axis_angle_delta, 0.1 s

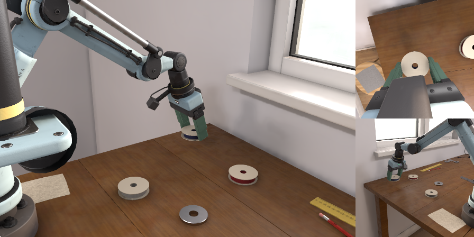R 529 69 65, 32 0 -95, 0 -100 0, 69. Camera -18 -634 462, 53 76 -38, 82 -57 1

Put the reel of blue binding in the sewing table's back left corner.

position: 4.1 3.1 -0.7; rotation: 0.38 -0.91 0.14 0.4; gripper: 5.6
